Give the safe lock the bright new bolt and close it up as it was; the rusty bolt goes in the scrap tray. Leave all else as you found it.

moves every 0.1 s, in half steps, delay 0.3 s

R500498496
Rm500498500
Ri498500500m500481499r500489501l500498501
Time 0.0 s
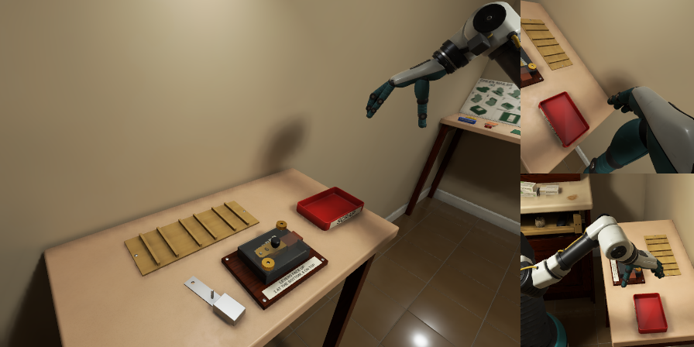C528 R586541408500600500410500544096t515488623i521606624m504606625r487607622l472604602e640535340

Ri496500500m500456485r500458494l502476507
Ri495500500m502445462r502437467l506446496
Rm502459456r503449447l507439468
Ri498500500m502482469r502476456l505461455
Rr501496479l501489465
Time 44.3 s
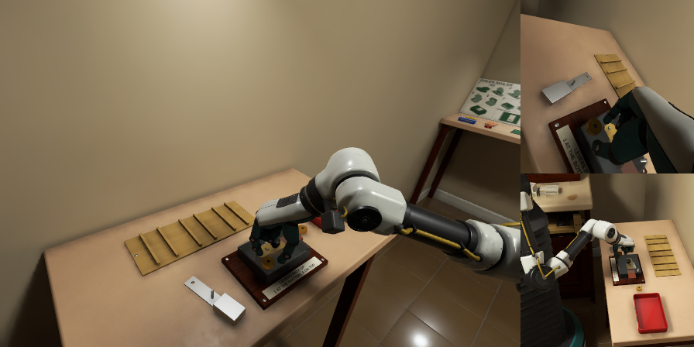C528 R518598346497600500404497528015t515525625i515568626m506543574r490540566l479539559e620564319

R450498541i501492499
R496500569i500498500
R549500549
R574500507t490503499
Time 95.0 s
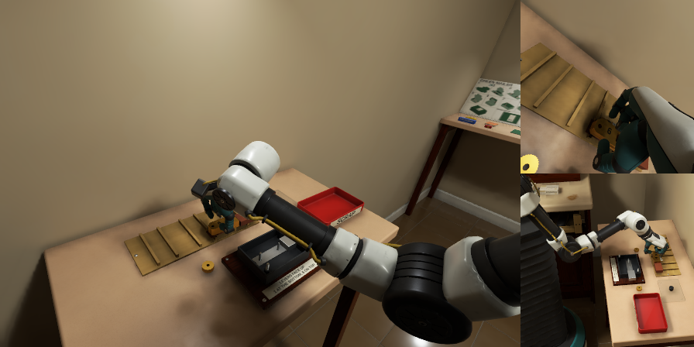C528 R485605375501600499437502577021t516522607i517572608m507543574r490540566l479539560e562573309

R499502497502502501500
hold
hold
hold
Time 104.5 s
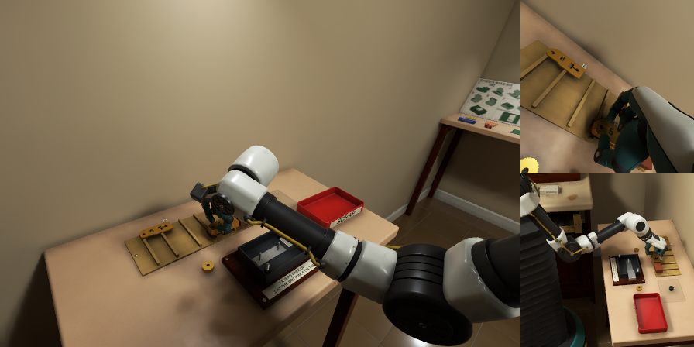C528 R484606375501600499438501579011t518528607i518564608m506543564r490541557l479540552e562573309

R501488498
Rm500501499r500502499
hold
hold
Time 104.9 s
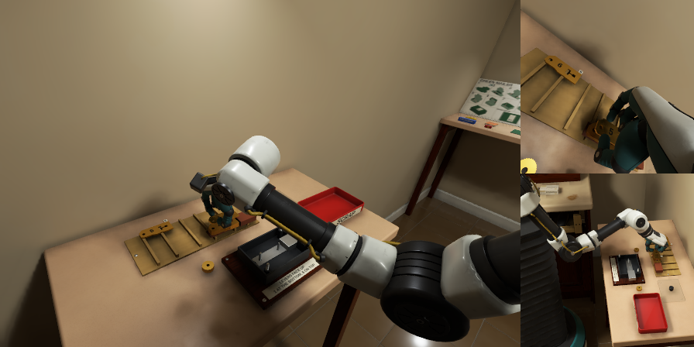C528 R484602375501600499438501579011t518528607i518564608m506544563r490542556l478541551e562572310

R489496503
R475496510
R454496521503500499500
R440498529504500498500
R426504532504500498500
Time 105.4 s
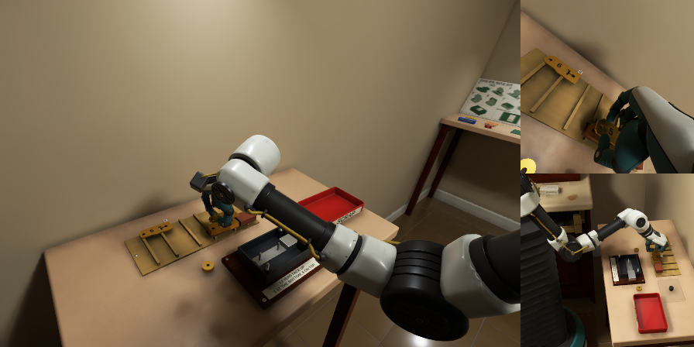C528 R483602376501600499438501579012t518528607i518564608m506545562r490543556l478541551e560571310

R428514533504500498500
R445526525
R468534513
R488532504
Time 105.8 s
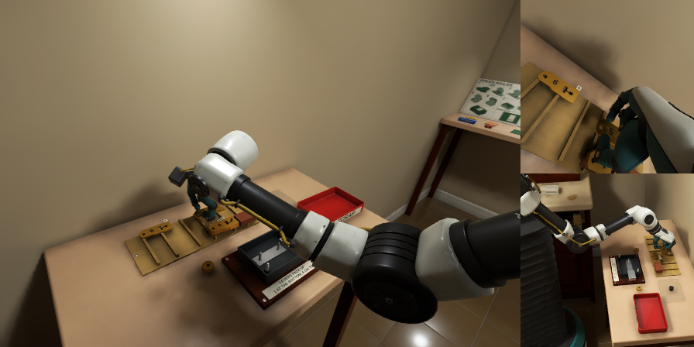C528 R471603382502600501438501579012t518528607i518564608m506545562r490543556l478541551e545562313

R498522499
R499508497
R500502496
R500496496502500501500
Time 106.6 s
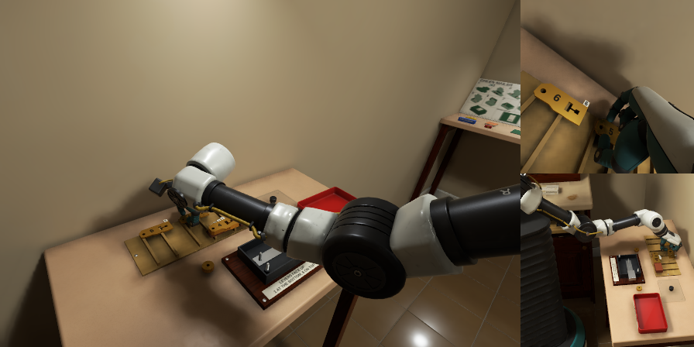C528 R465611385502600502438500579012t518528607i518564608m506545562r490543556l478541551e541559313

Rt500498500i500502500
Rt499495501i500504500
R502488497t499494501i499508500m500499503r500499502l500499502
R502476497t499496500m500499506r500496503l501497503
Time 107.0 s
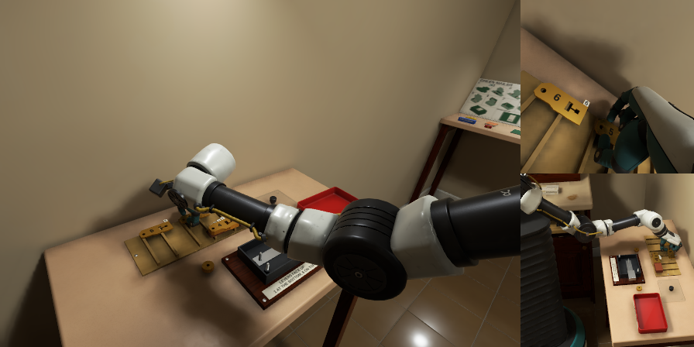C528 R465611385502600502438500579012t518528607i518564608m506545562r490543556l478541551e540559313

R511464493t500498499i499504499r500499505l501498505
R526454485498500499500m500500506r500499503
R549458474497500501500m500500506r500501505
R570470463496500502500l500500502
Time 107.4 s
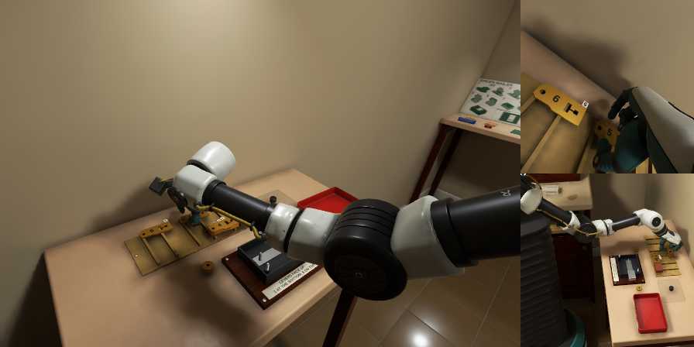C528 R465608385502600502438500579021t517522607i517572608m506544567r490541558l478539553e541559313

R579492459
R574506461497500501500m500500501r500500502l500500502
R553516471497500501500
R531520484l501500502
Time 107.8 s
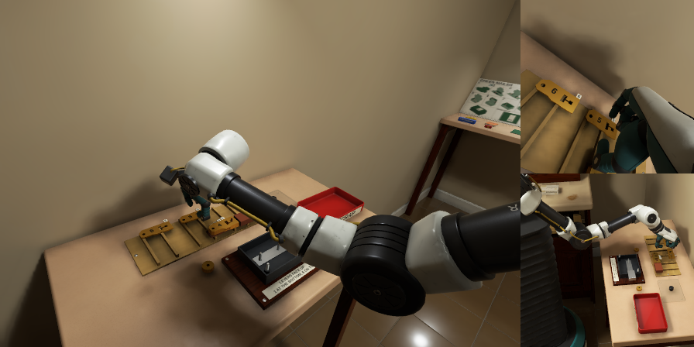C528 R475602380501600501438500579021t517522607i517572607m506544573r490541563l479539557e554568311

R512516491r500499501
Rl500500501
Rr500499501
R501498498
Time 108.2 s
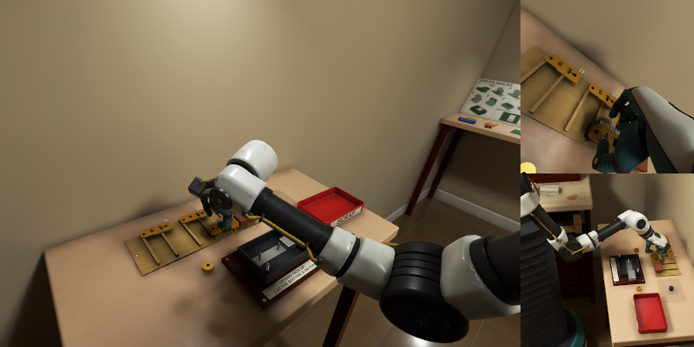C528 R484605376500600500438501579022t517521607i517572607m506544574r490541565l479539559e562573309

hold
hold
R500502496500498500500
R500510496500496500500
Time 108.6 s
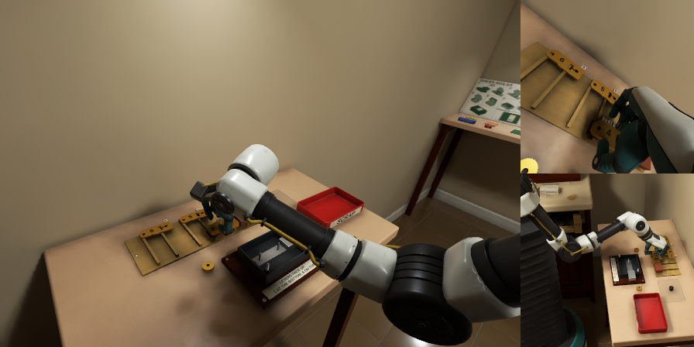C528 R484606375501600499438501579022t517521607i517572607m506544574r490540566l478539560e562573309

R500510496500496500500
R501502498
hold
hold
hold
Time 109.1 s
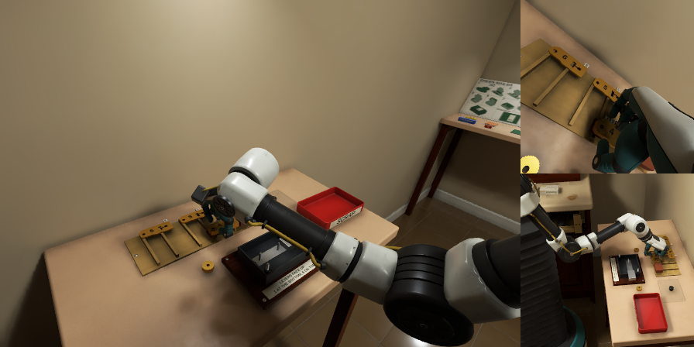C528 R484608375501600499436501577022t517521607i517572607m506544574r490540566l478539560e563573309

Rt501511500i501489501
Rt500503499i500498499
Rt500503500i500497500
Rt500501500i500498499
Rt500502499i501492498m500500499r500500498l501501498
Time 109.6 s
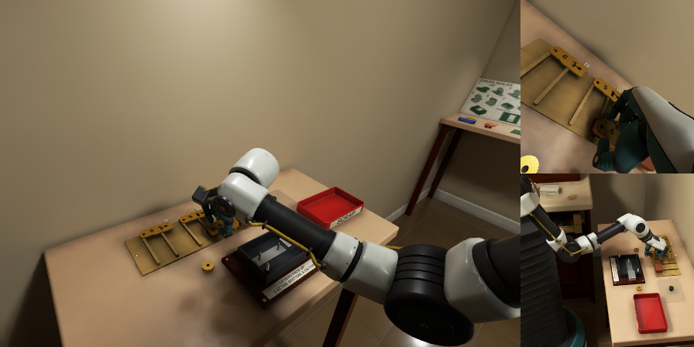C528 R484608375501600499436501577013t517527607i517566608m506544574r490540566l478539560e563573309

Rt500502500i500495500m500500501r500501500l501500500
Rt500500499i500500501r500500501
Rt501505498i501497499m500500499r500500499l500500499
Rt501509496i501493496m500500497r500500497l500500497
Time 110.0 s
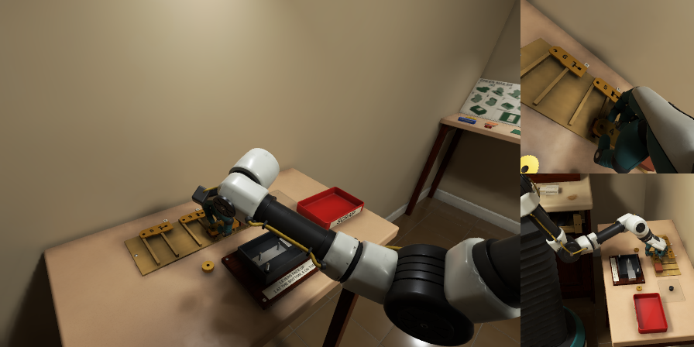C528 R484608375501600499436501577012t517527606i518564607m506544573r490540565l479539559e563573309

Rt501511496i502491495
Rm500500497r500500497l501500497
Rt501511496i502489495m500500497r500500497
Rm500500497l501501498
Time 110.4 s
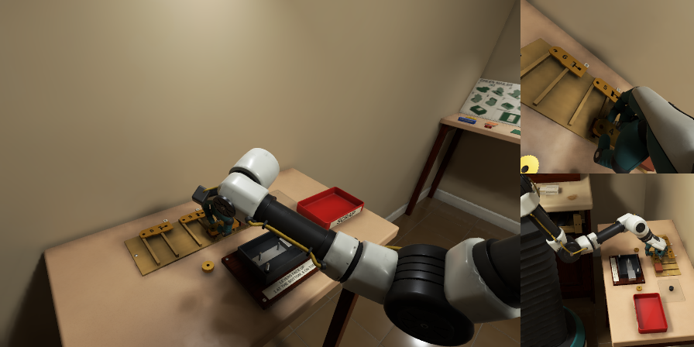C528 R484608375501600499436501577011t518528606i518565608m506544572r490540563l479539557e563573309

Rm500500497r500500497l500500498
hold
Rm500500497r500501497l500500498
R499494497
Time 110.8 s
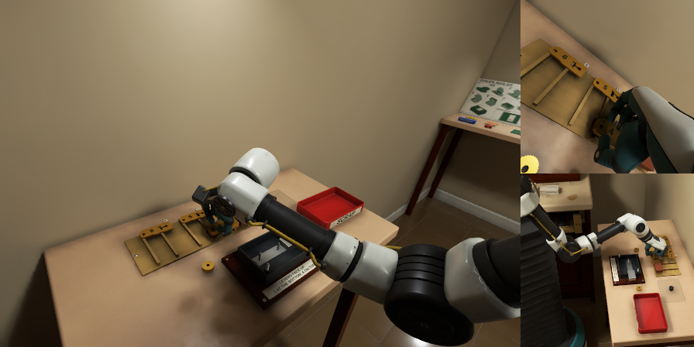C528 R484608375501600499436501577011t518528607i518565608m506544567r491540560l479539554e563573309

R499486497m500500497
R499476497r499501499l500501499
R501470498
R499470497m500501499r499501499l500501499
R499474497
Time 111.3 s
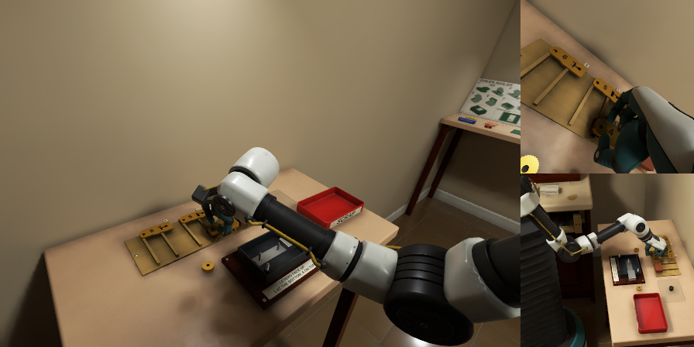C528 R484607375501600499436501577011t518528607i518564608m506544564r491541557l479540552e563573309

R499480497
R501488498t500512495r500501499l500501499
hold
hold
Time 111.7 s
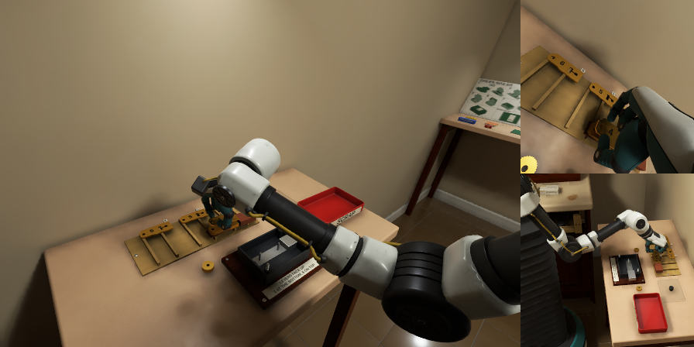C528 R484602375501600499436501577011t518528607i518564608m506545563r490542557l478541551e562572310

R502496497
R503496499
R500496512501500498500
R498496529500500496500
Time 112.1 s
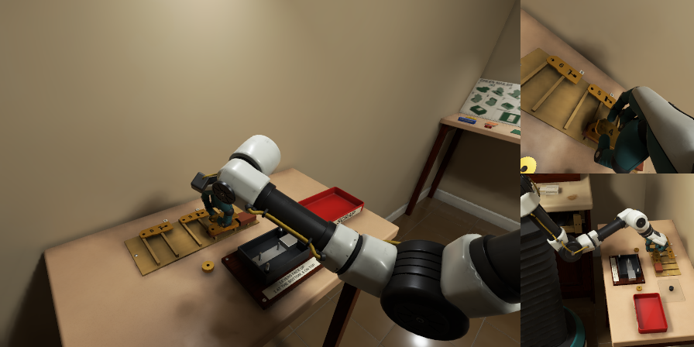C528 R484602375501600499436501577011t517528607i518564608m506545563r490543556l478542550e562572310

R497496555501500494500
R497496573502500492500
R495502588505500489500
R494510590505500489500
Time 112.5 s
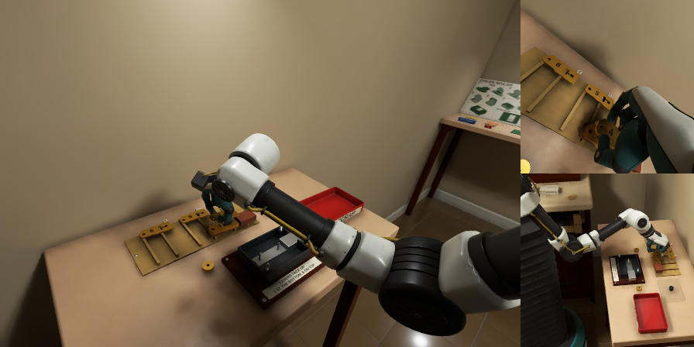C528 R484602379503600499436502577011t517528607i518564608m506545563r490543556l478542550e560569314

R496524571502500492500
R501534545502500497500
R501534517
R502524504
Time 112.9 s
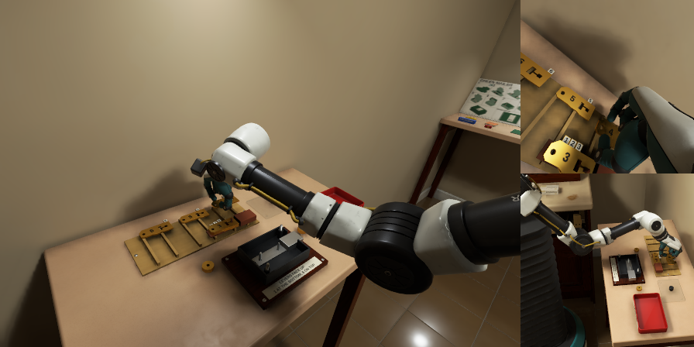C528 R483604396509600501437505577011t517528607i518564608m506545563r490543556l478542550e551560323

R499510497
hold
hold
hold
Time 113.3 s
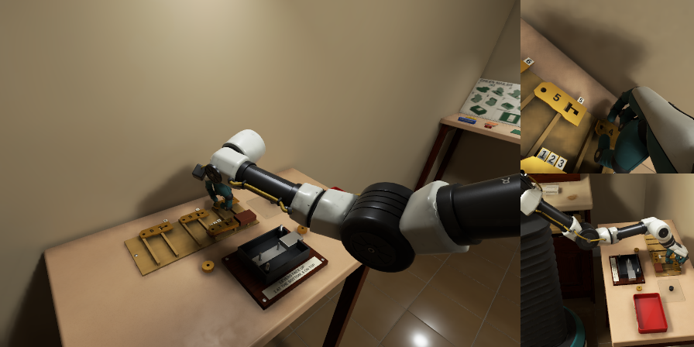C528 R483610401510599501437505577011t517528607i518564608m506545563r490543556l478542550e549558323

hold
hold
hold
R500496496
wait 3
Rt501506498i501494498
Rt501500500i500499500
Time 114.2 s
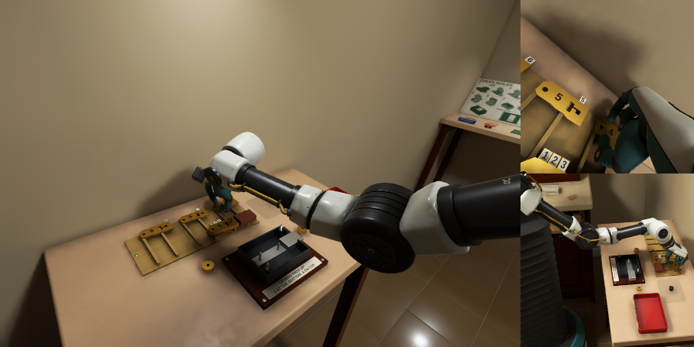C528 R483611400510599502437505577011t517528607i518564608m506545563r490543556l478542550e549558323

Rt500498500i500502500
R500492496t499495501i499505500
R500482496t499493501i499508500m500499503r500499502l500499501
R501468491t499495499m500499506r500497503l501498505
R503460472499500502500r500498506l500499504
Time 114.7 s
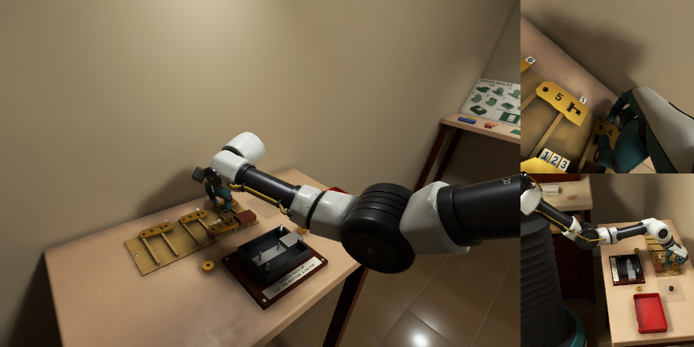C528 R483610400510599502437505577015t517526608i518566608m506545563r490543556l478542550e549558323

R505458447498500503500t500500499m500500506r500499504l501498504
R508470418498500508500m500500505l501499504
R509484402497500512500t500501500m500500505r500500502l501499504
R508502404497500512500r500500502
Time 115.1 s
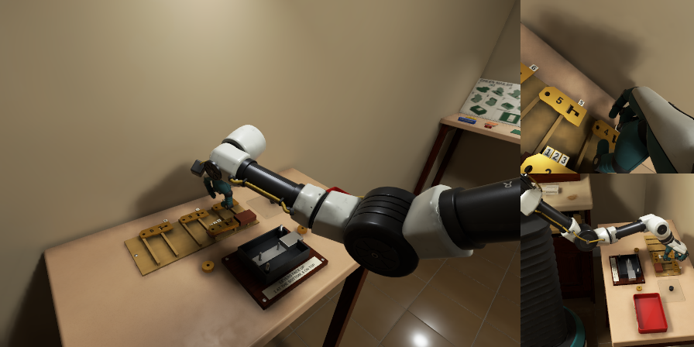C528 R483604396509600501437505577022t517521607i517572608m506544569r490540561l478540555e553561321

R506512422496500510500r500500502
R504518448r500500502l500500501
R502520471r500500502
R500512488r500500502
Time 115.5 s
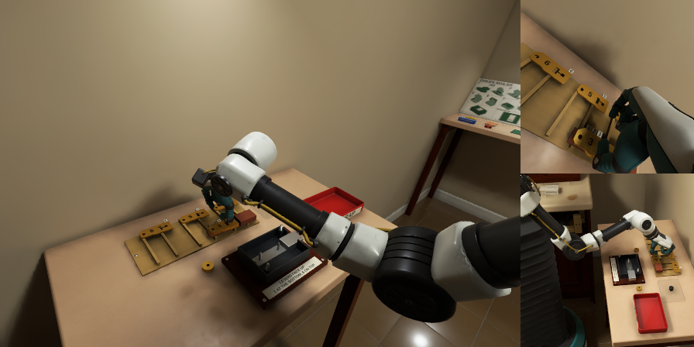C528 R484604379501600500436501577021t517522607i517572608m506544574r490540563l479539559e561571312

hold
R501496498
hold
hold
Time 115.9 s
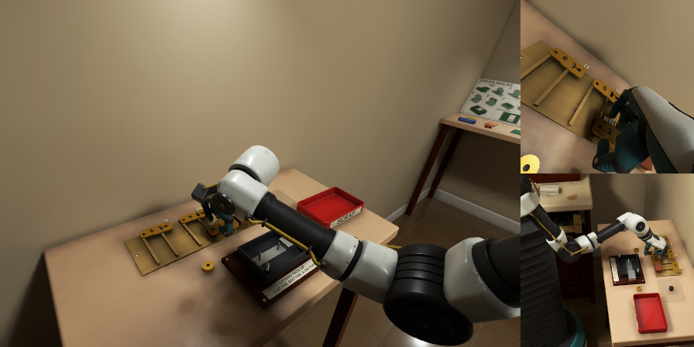C528 R484607375501600499436502577021t517522607i517572608m506544574r490540566l479539559e563573309

R499504497500502500500
R498510499500504500500
R499510497
hold
hold
